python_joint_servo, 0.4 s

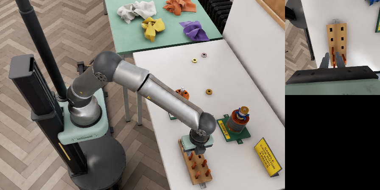R joints 50 30 12 87 -6 64 54, 459 -370 102, 0 0 -100, 100 -2 0, 22. Torso joints 440. Base. Camera 176 -701 976, 14 60 -79, 97 -23 0
arm.servo_j([0.869, 0.525, 0.204, 1.515, -0.110, 1.116, 0.948])
arm.gripper.move(0.022)
torso.move(0.440)
base.move(0.000, 0.000, 0.000)

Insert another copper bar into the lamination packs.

arm.servo_j([0.865, 0.537, 0.200, 1.537, -0.112, 1.081, 0.950])
